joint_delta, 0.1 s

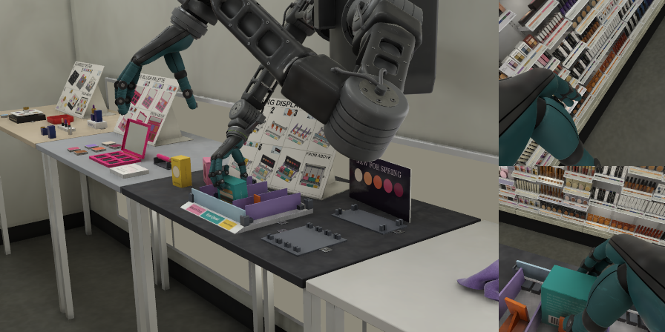R joints 34 93 -89 111 163 -18 -80, 302 -362 94, -17 37 -91, 88 47 3, 55, tips 15 12 125, 23 82 126, 6 82 126, -10 40 68. L joints 33 61 -12 132 58 -98 42, 460 301 433, 0 0 -100, -100 0 0, 96, tips 15 12 123, 21 -106 124, 4 -106 125, -12 -107 122. Torso joints 531. Base. Camera 398 1477 617, -8 -97 -25, -100 9 -4

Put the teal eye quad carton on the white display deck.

R500501502500496499505501t500499500i500501500m500500500r500501501
